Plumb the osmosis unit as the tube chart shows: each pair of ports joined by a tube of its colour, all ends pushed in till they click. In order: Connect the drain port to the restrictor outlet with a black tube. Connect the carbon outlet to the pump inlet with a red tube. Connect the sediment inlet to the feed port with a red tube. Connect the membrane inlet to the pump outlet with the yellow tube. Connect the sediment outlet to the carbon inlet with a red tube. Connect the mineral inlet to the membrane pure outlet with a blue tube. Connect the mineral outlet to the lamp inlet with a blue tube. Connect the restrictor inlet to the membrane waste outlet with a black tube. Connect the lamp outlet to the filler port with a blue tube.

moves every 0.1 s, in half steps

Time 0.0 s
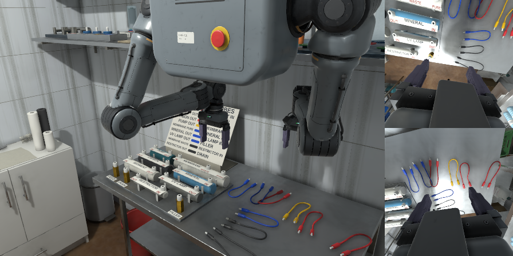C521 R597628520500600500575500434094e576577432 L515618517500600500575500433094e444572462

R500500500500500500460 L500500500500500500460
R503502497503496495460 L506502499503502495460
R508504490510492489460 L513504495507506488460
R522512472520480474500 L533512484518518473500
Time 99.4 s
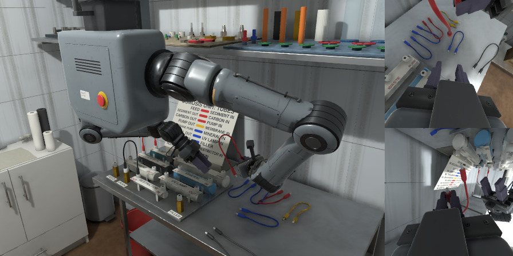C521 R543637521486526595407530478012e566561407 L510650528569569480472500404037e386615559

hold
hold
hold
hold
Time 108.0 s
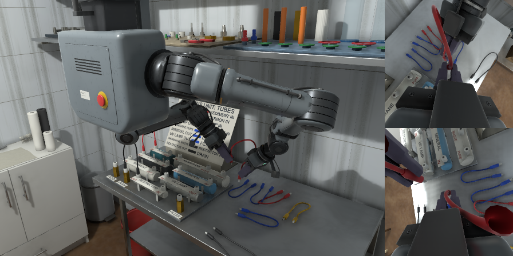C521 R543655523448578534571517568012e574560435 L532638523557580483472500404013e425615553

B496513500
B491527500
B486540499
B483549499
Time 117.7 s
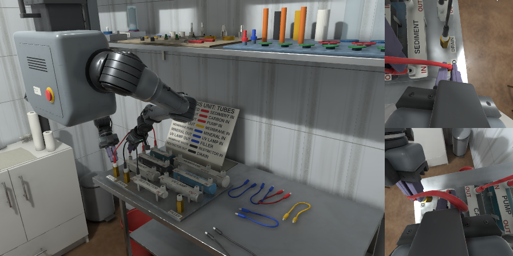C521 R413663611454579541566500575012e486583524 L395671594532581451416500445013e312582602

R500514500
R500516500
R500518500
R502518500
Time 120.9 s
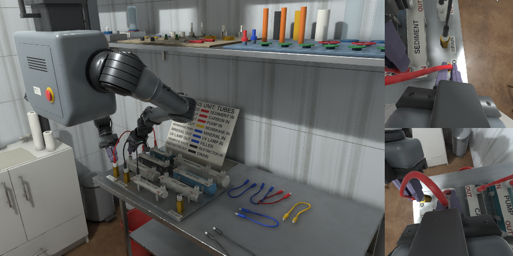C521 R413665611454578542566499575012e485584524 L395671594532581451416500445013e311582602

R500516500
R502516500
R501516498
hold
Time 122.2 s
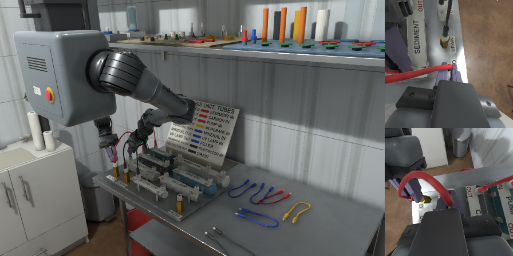C521 R412666611453577543566499575012e485585524 L395671594532581451416500445013e311582602

hold
hold
hold
R498506500497500497500
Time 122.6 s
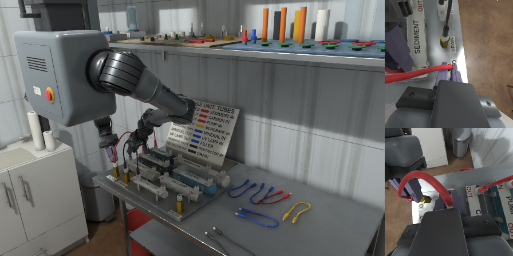C521 R412667611453577542566499575019e485585524 L395671594532581451416500445013e311582602

R498512500494500493500
R496512501492500492500
R496508501494500493500
R496504501497500495500
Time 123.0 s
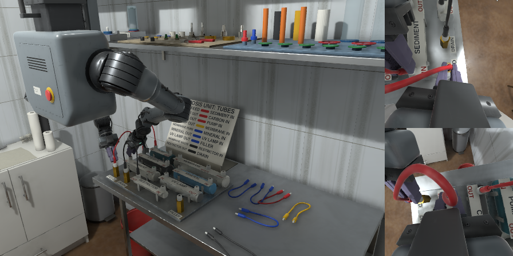C521 R412669611457582539566499575019e481584527 L395671594532581451416500445013e311582602

hold
hold
R500502500500500500481
hold
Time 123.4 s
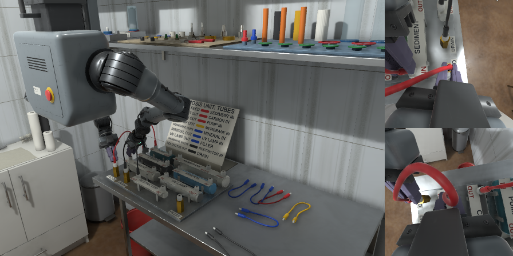C521 R411669611458582539566499575019e480584527 L395671594532581451416500445013e311582602

R500500498
hold
hold
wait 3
R500502502
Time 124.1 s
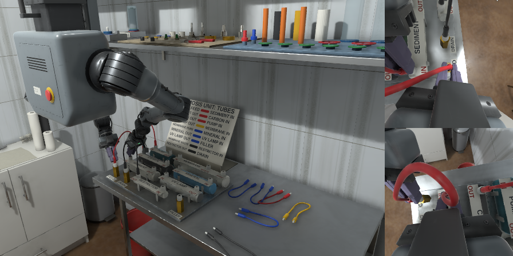C521 R411669611457582538566499575012e481584527 L395671594532581451416500445013e311582602

R500506502
R500516500
R500528500
R503538495498502499500
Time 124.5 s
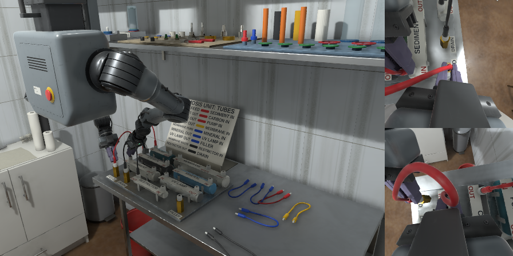C521 R411669611456581539566500575012e480584527 L395671594532581451416500445013e311582602

R505546488495502495500
R507550486
R506548484492500492500
R506548482
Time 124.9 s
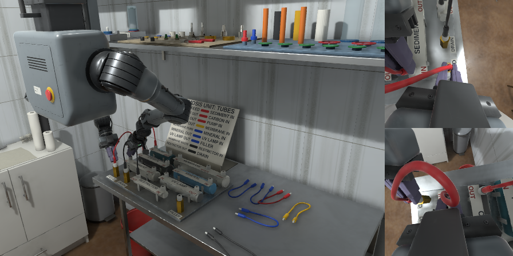C521 R411670611455580540566500575012e481585526 L395671594532581451416500445013e312582602

hold
hold
R506550482
R508552482489500490500
hold
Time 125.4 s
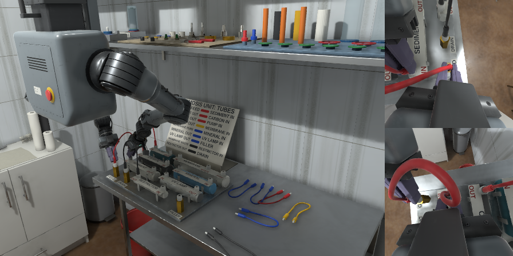C521 R411671611455580539566500575012e481586526 L395671594532581451416500445013e312583602

R506546482
R506546482
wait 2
R505534486492500492500 L500498500
R504520491494500493500
R503506495 L502496500
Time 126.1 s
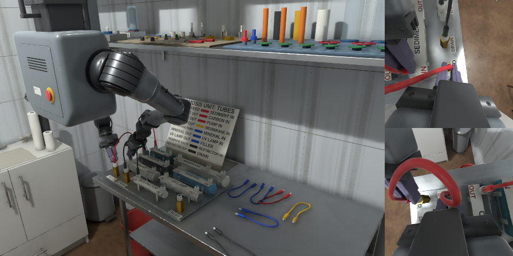C521 R411671611456581539566500575012e481586526 L395671594532581451416500445013e312583602

R502496500497500495500
R500494502
hold
hold
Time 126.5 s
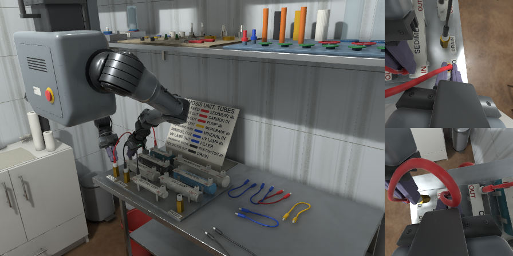C521 R411671611457582538566500575012e480585527 L395671594532582452416500445013e311582603

R502494501500500498518 L500498500500500498518
R502496501
L502500500
L502500500498500499500
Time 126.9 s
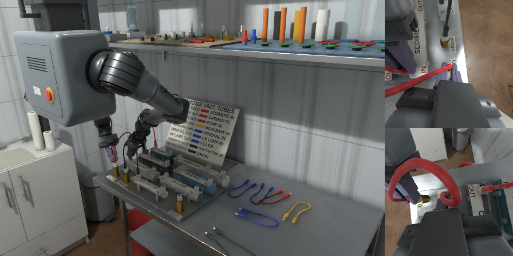C521 R411670611457582539566499575021e479585527 L395671594532582452416501445018e311582602

hold
L498502500
R500504498500500500500
hold
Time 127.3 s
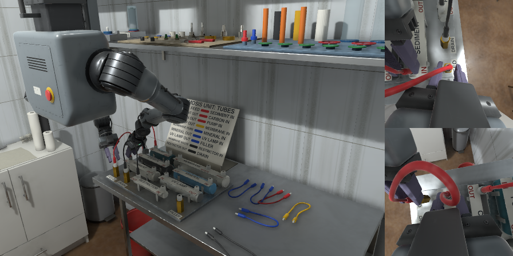C521 R411670611457582539566499575030e480585527 L395671594533581451417501445031e311582602

hold
hold
R501498498 L499498502
R505494495 L497492505
R510482491e522488497 L493480512
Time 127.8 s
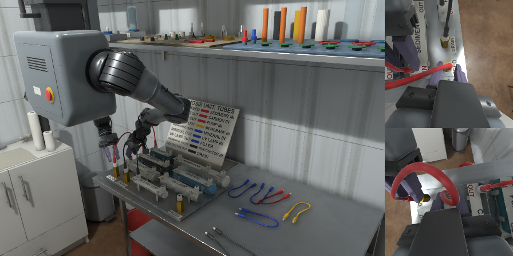C521 R412669610457582539566499575030e481585526 L394669595533581451417500445031e311582603

R514470488 L488472517
R517464485 L487464522
R517464484500500500497 L487460524500500498506
R514462488 L486448528502500491500
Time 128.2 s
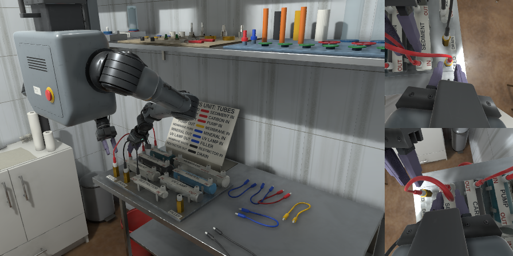C521 R416661607458582539566499575030e488581524 L392661600534581452417502445031e308576604

R508460492 L485436532502500483500
R517456487 L482424537501500477500
R535456475 L483416541502500475500
R564466457e566476459 L485412541503500472500
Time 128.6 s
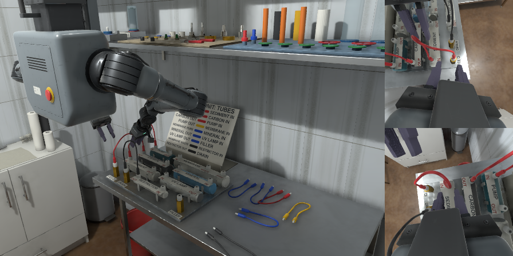C521 R422652603458582539566499575027e496578521 L388643608547575453418517445037e300558606

R585480442e578478440 L489410540502498473500
R594492431e578484425 L502410533500494473500
R598498430 L514412523499490478500
R600500428 L535422510494482483500
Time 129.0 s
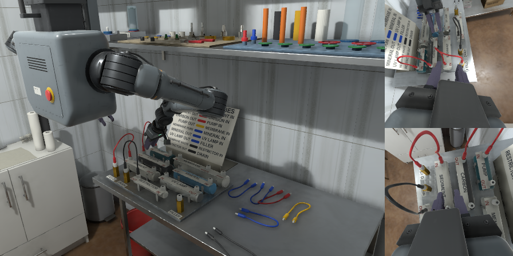C521 R443650588458582539566499575027e513574505 L389624615562565457426531441037e301526608

R600500428 L554438495489476488500
R600502428e550478409 L567464479488472493500
R598502430e542472413 L573484470487472497500
R600502430499496496500e537468415 L576496465485474499500
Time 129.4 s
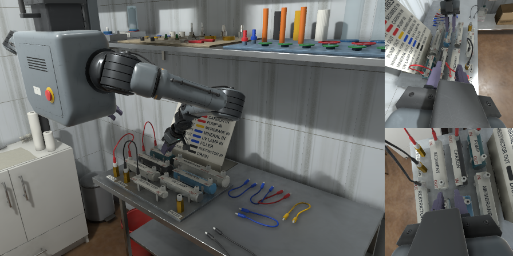C521 R465650572458582539566499575027e524569485 L404617610573559464441527424037e299525607

R602502429502488491500e530466421 L576498465486474501500
R600502428505472480500 L573500463486474503500
R599504426507456469500 L573500463486476503500
R603502427507446463500 L575500463486476503500
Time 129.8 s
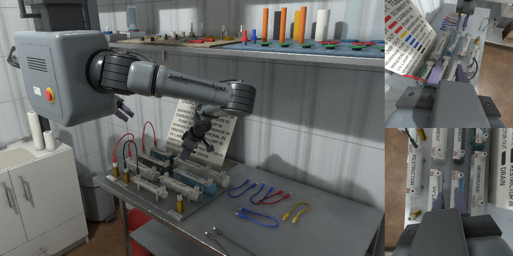C521 R487650556464587533544485589027e530561469 L420617602577557472456517412037e299541608

R605504426507438461500 L576500465486476503500
R605504426505434462500e510452467 L573500463488478503500
R603502427503434462500e508456473 L573500463489480505500
R603502427500432465500e505458472 L573502461491486506500
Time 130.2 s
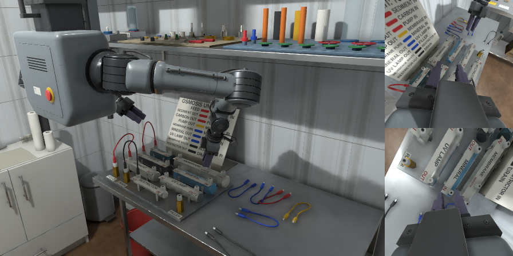C521 R510651540477595521491476597027e532551461 L437617593580557480470507405037e305566607

R605504425496430468500 L570502460496492509500
R606504428495430470500 L564502459499498511500
R609508432493430473500 L558502461499500511500
R614526445492430475500 L538504462499500513500
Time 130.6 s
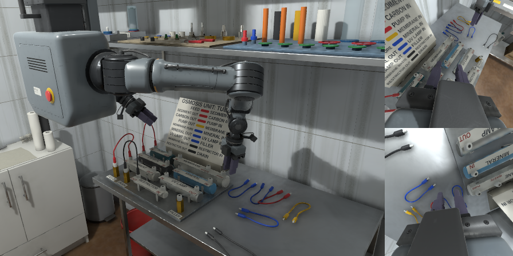C521 R534653525490599508439487578027e533545456 L451617585575563480472504404037e323584609

R618544460490434478500 L518504465499500513500
R602558487490450484500e498510560 L496504474499500511500
R582564508493466489500 L481504482499500511500
R558564527497482495500 L479504491
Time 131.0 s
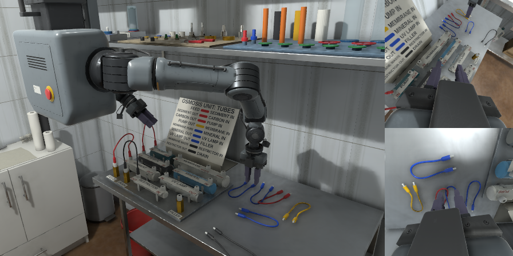C521 R555665522499600500416499554027e532547468 L449618579570568480472501404037e330586610

R537558532 L484504496501500504500
R519538528
R508520517501500498500
R504508507
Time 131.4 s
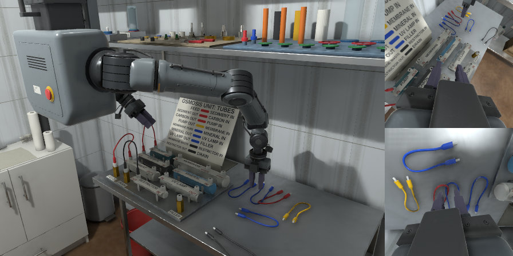C521 R559672527500600500415500553027e530554478 L448619579569569480472501404037e329585610

R500504502
hold
hold
B500499500
B500492500
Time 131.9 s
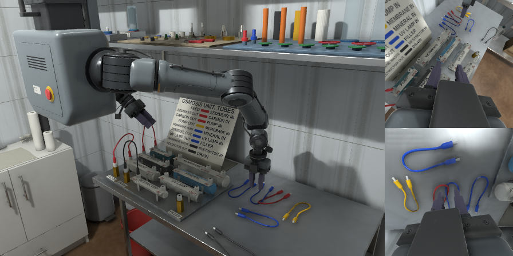C521 R560673527500600500415500553027e530554478 L448619579569569480472501404037e329585610

L500500500 B500479500
B501465500
B501453500
B501445500
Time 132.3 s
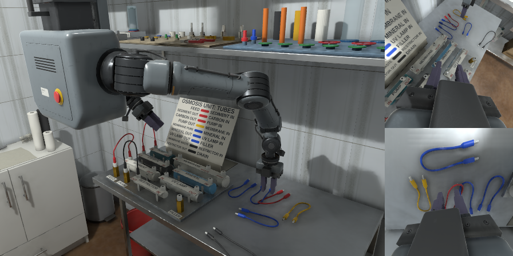C521 R572672516500600500415500553027e541554469 L461618568569569480472501404037e339585601

B501442500
B501444500
B500449501
B500459501
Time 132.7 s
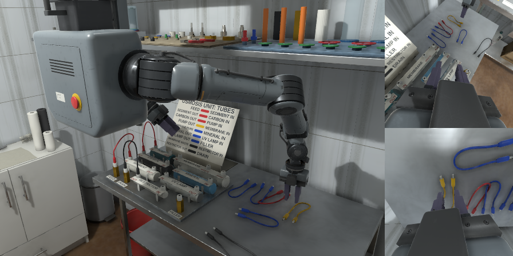C521 R590672500500600500415500553027e559554453 L479619552570569480472501404037e357585585

B500472500
B501487500
hold
hold
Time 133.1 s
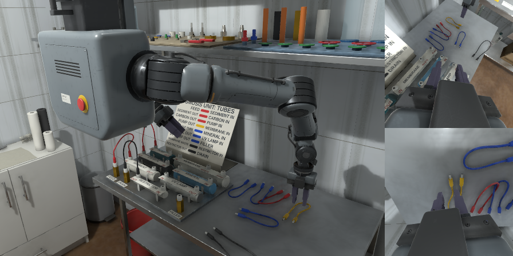C521 R594672497500600501415500553027e565554448 L483619549569569480472501404037e363585580

hold
hold
hold
hold
